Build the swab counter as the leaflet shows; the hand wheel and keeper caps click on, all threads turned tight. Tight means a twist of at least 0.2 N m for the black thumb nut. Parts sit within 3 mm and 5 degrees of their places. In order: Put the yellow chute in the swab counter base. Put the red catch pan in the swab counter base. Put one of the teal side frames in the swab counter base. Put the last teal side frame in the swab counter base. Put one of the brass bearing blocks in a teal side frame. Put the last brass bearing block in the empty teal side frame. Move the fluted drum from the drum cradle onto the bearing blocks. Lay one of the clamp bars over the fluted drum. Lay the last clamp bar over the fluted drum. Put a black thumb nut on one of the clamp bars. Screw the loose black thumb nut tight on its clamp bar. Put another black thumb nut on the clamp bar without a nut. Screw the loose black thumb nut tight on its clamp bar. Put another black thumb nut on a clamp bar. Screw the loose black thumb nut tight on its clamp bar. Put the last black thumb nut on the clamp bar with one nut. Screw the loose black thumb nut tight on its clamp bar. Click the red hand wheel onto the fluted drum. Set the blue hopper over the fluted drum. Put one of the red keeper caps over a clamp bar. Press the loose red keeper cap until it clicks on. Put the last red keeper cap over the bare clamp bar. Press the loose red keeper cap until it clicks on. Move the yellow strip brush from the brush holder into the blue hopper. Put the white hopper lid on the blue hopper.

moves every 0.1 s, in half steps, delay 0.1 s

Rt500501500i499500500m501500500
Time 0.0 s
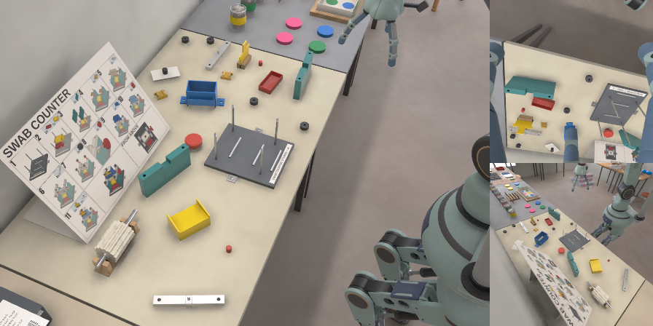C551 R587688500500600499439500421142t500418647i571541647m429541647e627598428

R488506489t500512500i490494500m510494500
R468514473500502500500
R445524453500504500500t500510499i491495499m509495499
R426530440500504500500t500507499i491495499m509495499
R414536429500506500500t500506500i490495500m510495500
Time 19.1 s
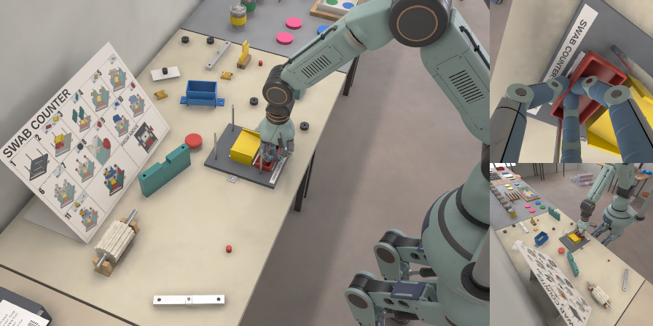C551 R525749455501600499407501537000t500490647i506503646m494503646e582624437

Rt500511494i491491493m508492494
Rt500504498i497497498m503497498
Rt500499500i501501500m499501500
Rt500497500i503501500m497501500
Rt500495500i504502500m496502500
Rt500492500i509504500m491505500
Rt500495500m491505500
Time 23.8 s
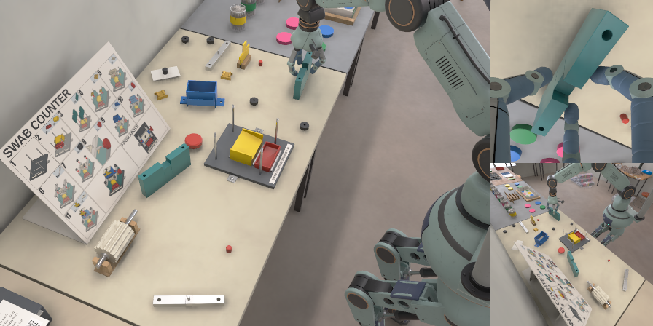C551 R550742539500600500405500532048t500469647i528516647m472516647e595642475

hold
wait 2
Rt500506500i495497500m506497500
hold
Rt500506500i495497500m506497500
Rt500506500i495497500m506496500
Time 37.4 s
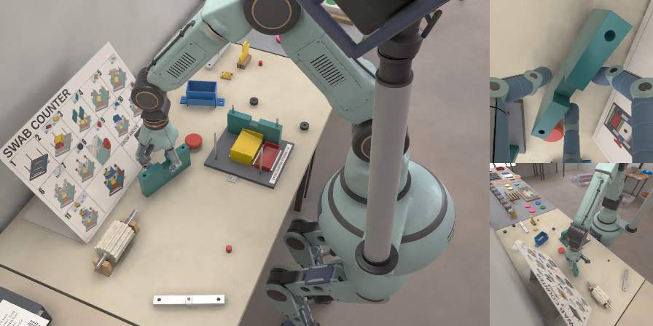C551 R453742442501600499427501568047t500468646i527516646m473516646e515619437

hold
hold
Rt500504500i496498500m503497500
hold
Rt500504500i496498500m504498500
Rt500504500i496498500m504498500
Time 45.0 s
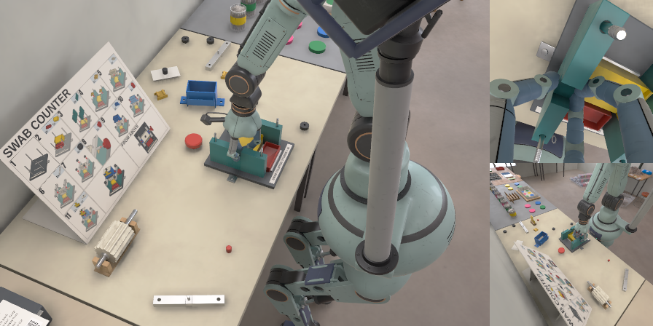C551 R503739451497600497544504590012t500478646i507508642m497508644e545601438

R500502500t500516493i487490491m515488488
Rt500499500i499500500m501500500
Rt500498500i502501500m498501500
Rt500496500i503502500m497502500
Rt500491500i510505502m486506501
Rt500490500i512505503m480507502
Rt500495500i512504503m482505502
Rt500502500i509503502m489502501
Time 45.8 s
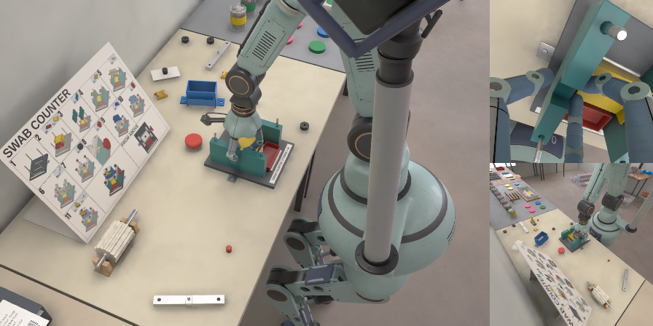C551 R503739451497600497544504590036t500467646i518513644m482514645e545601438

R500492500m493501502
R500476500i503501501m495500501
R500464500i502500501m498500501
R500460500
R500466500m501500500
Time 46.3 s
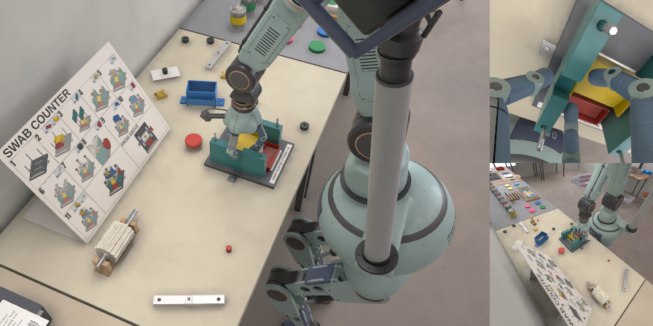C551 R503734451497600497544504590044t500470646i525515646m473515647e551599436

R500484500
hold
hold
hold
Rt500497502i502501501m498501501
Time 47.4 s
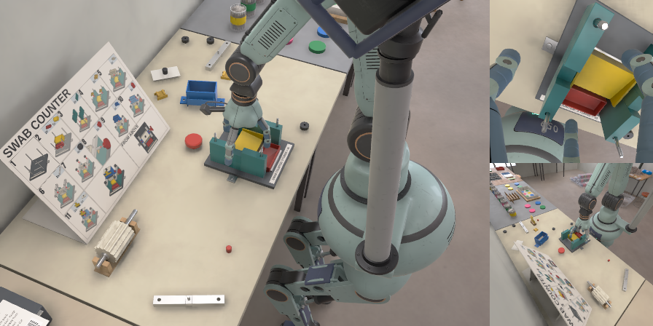C551 R503731451497600497544504590137t500424648i566538649m434538649e553598435

Rt500497499
hold
hold
R497492522502486499500t500513501i490494500m510494500
R493484549502470499500t500513500
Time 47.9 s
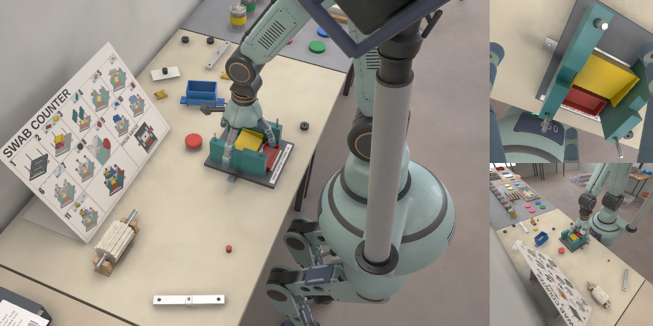C551 R503730452497600498543503590142t500419647i571541647m430541647e553598435

R489478575502448499500t500511499i491495499m508495499
R483474596503426501500t500506499i492495499m508495499
R481474603504412501500t500505500i491495500m509495500
R480478601504406501500t500505500i490494500m510495500
R481484597504404501500t500506500i490494500m510494500
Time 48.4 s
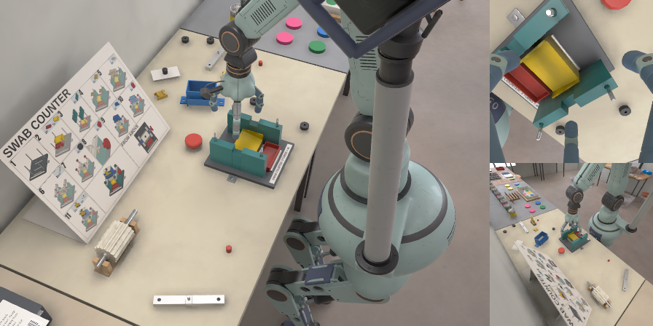C551 R498724475498600498481502598111t500435647i554531647m446531647e549600441

R479488591504404501500t500507500i490494500m509494500
R474494588504404501500t500508500i490494500m510494500
R473500585504404501500t500508500i490494497m510494498
R471508585504402501500t500508500i490494494m510494494
R470516581504404501500t500508500i490494490m510494490
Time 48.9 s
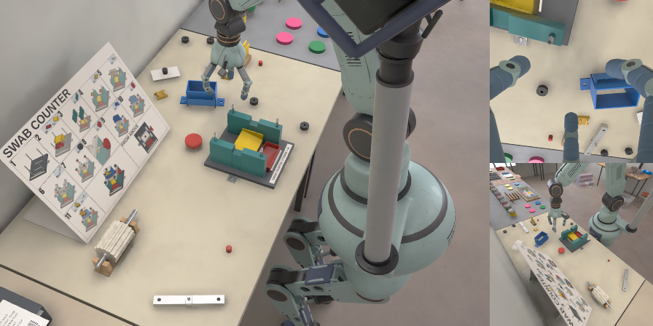C551 R491722500499600498411500545079t500446647i539522645m461522646e539607454

R470524577503406501500t500509499i491495489m510495488
R472532576503404501500t500512493i496498494m504498494
R477542577504404499500t500512490i497499496m503498496
R484550579504404501500t500511488m501499498
R495560582503402501500t500511496i493496496m507496496
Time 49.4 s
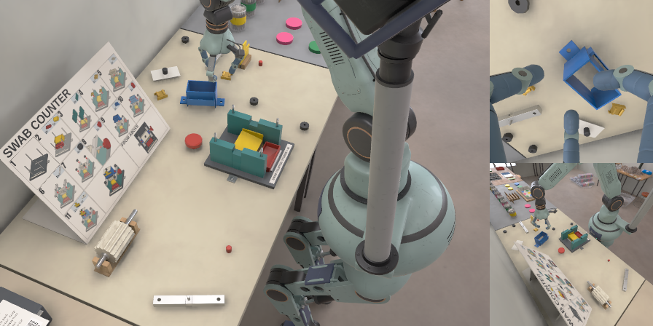C551 R484731521500600498410499457052t500464639i528516634m472516634e529620470

R509564579502406499500t500499501i500500499m501500499
R520564575502416499500t500499499i501500500
R526560567503428501500t500502497i497498498m503498498
R525548551503448501500t500510495i487492493m512493493
R519534532503468501500t500500499i501501501m498501501
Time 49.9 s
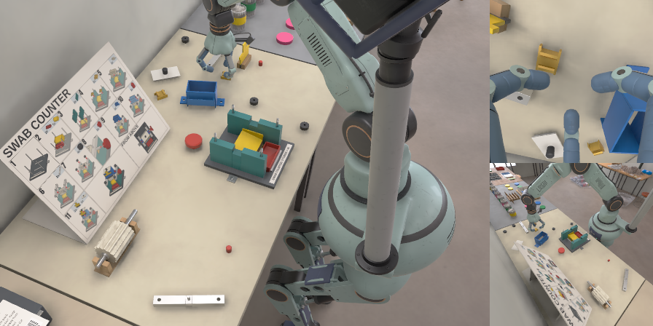C551 R488747541500600498465499406042t500469634i524514631m476514631e527635484

R511518515502484499500t500497499
hold
R500500500i504502501
hold
R500502500
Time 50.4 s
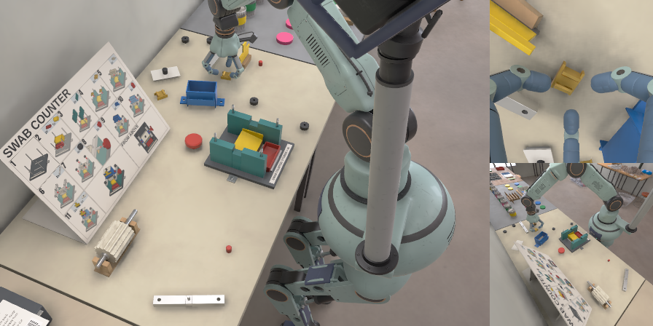C551 R490751545501600499476499403047t500468632i527516633m473516633e527637486

R502516499501498502500
R502530499
R502530499
R502520499
R500510500
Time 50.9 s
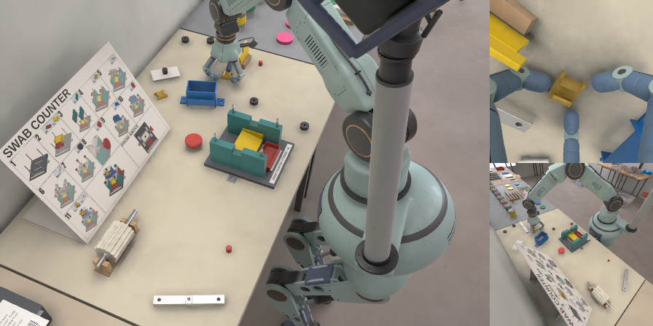C551 R490756544500600499476499403047t500468632i527516632m473516633e526639488

R500504500
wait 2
Rt500504500i496498500m504497500
R502502499501498497500
Ri496498500m504498500
Rt500506500i496498500m504498500
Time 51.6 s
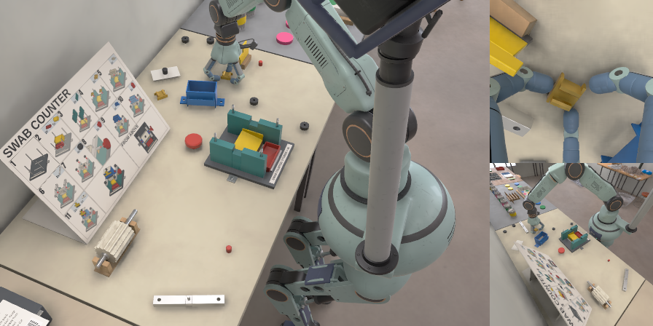C551 R490757544501600500477500403039t500472632i524514632m476513632e526639487

Ri496498500m504498500
Rt500501500i496498500m504498500
Ri499499500m501499500
Rt500502498i497498498m504498498
R500498500t500505497i494496496m507496496
R500480494498502501500t500506497i493496496m508495496
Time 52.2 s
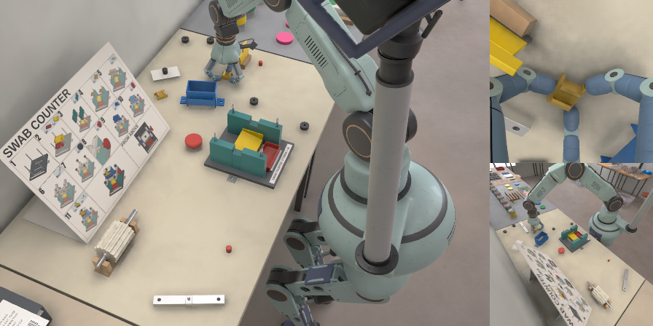C551 R490757544501600500477500403033t500474632i520512632m479513632e526639487

R499456485t500507497i493495496
R503434459499502503500t500505499i496497499m504496498
R507424430496504506500t500505498m505496497
R516424408494506508500i496496498m506495496
R524436400494506508500t500506497i494495497m507495496
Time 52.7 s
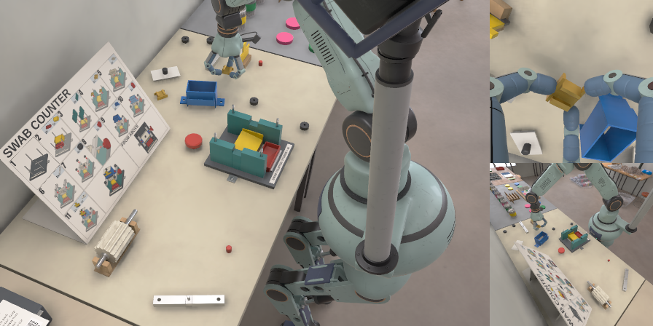C551 R492740530497600497474497404032t500475632i520512632m479512632e531623475

R533446395494508508500m508495495
R540454390492508507500
R541460388490508508500m508494495
R543464385490508509500
R543472385492506507500
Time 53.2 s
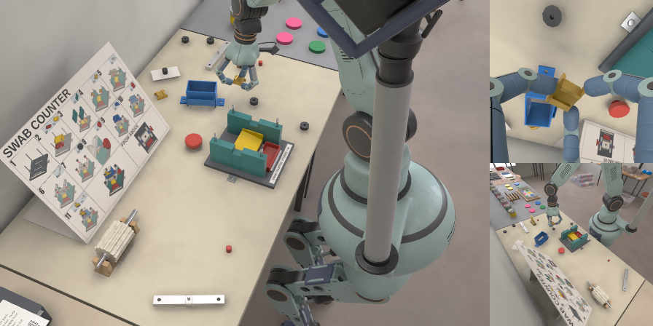C551 R502728500488599492467489406032t500475632i519512632m479512632e545605454

R541482386492506507500
R535500400493506504500
R528518417495504504500
R519532448495502504500
R511538475496502501500
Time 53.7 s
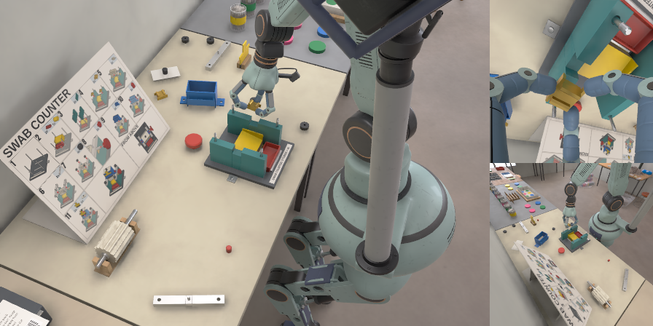C551 R511729476483598489464483408032t500475632i519512632m479512632e553599441

R504526492t500505498i496496498m506495496
Rt500504498i498497498m505495496
hold
hold
R501486502m505496497
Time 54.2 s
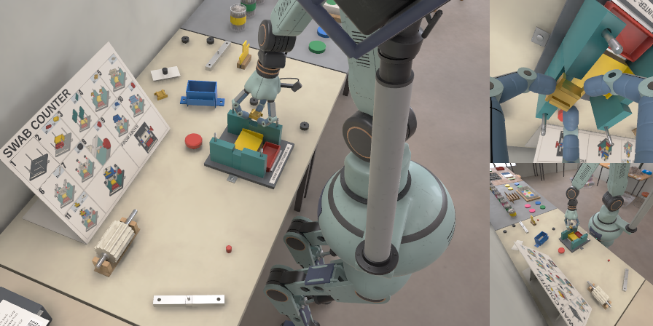C551 R512733475483598488463482409032t500474633i520511632m479511632e551600443

R501474508
R507478527501500497500
R512492551504500494500
R520514567508500491500
R524536572509500489500
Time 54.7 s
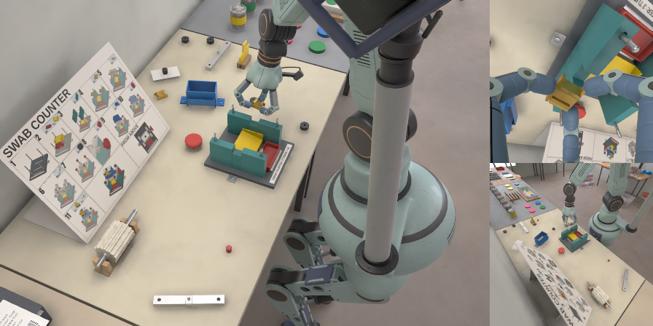C551 R514730485486599491463486408032t500474632i520511632m479512632e551600445

R529560569510500486500t500506497i496496498m506495495
R534574558512500486500m507494495
R534578548511500488500t500507497i495495498
R531572532510500491500
R521560518506500494500i495497498m508494495
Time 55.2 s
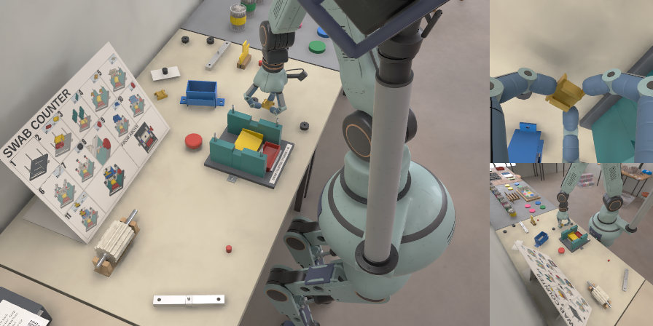C551 R523749500497600499462498408032t500475632i520509632m478512632e542610463

R513546508
R506522504
R503508501
R500500500
hold
R500500500i496499498m509493494
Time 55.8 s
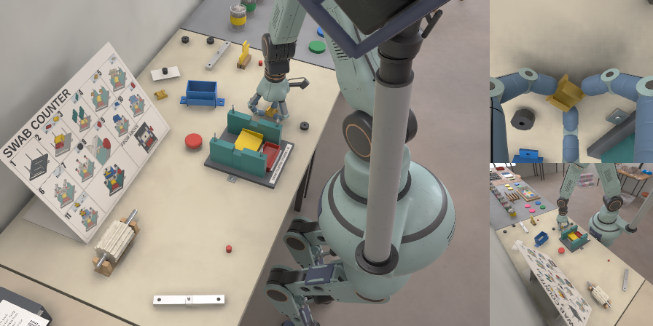C551 R525755501499600500462499408031t500476632i519509632m478512633e539613468

R500504500
R500508500
R500510500
R500510500
hold
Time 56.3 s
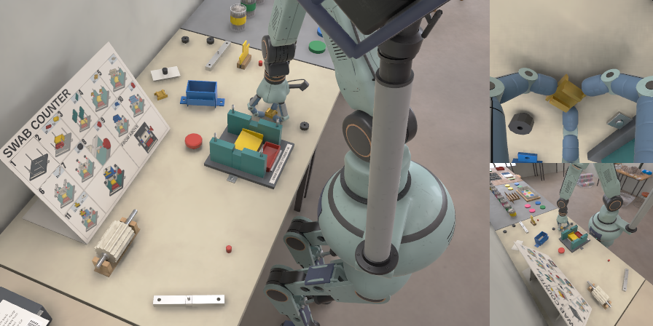C551 R525757501498600500462500408031t500476632i519510632m478512632e538614469

R500498500
hold
R500500500i496500498
hold
hold
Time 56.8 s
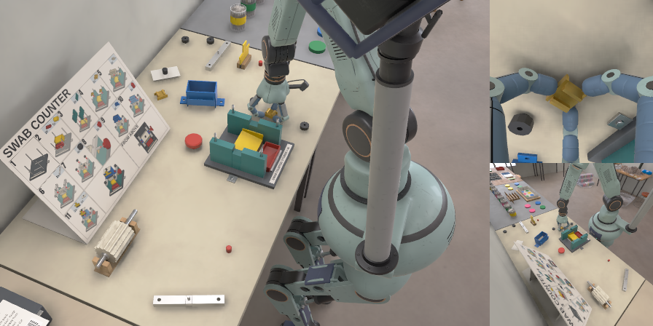C551 R525757501498600500462500408031t500476632i519511631m478511632e538614469

hold
Rt500504498i497499499m506495496
Rt500501500i499500500m502498499
Rt500499500i501501500m499501500
Rt500496500i503502500m497502500
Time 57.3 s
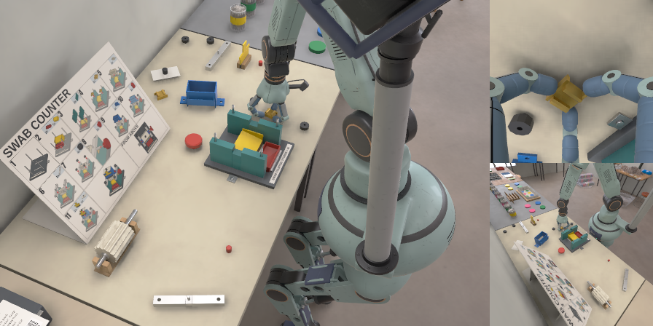C551 R525757501498600500462500408032t500475632i519511632m477512633e538614469

Rt500494500i506503500m495503500
Rt500494500i507504500m495504500
Ri506503501m497503500
hold
R500496500
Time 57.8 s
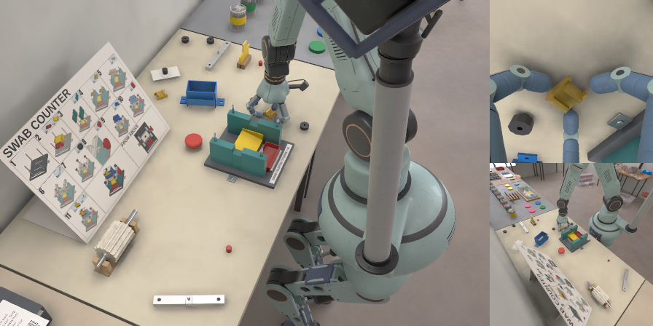C551 R525757501498600500462500408047t500468632i526515632m472516633e538614469

R502482499
R502466499m501500500
R506460498499504498500
R506464498499510498500
R498476501499510498500
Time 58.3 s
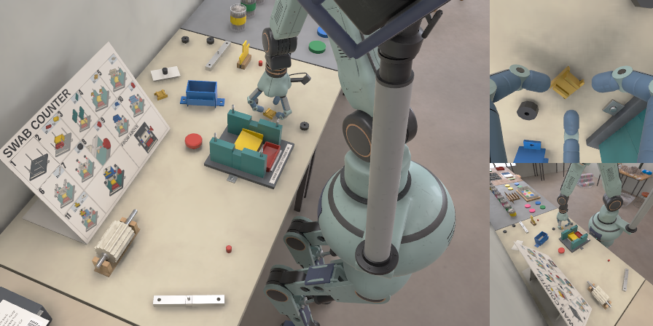C551 R526748501499600500459500409047t500468632i527516632m473516633e542609463

R490492503499508498500
R492514502499506498500
R498524501499506498500
R500516500
R500506500500502500500
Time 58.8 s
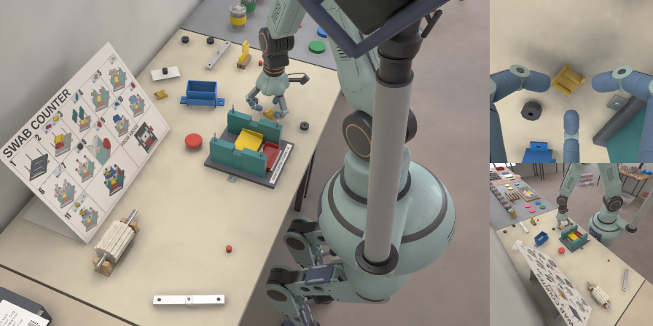C551 R524751502501600500454500411047t500468632i527516632m473516633e541611465

hold
hold
R501486508500506500500
R499474515500512500500
R496480506498514501500
